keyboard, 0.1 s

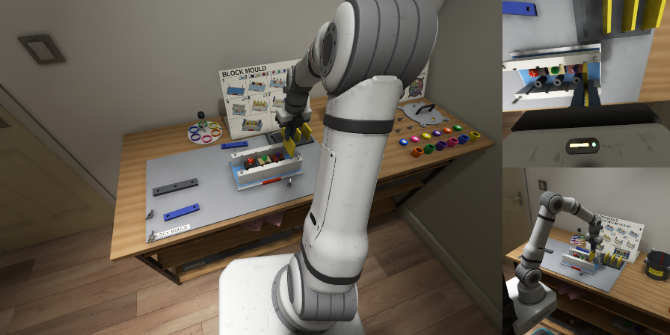R 142 517 572, 0 100 0, 95 0 30, 7. Base. Camera 678, 0 77 63, 100 0 0

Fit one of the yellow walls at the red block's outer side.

> f2 x7
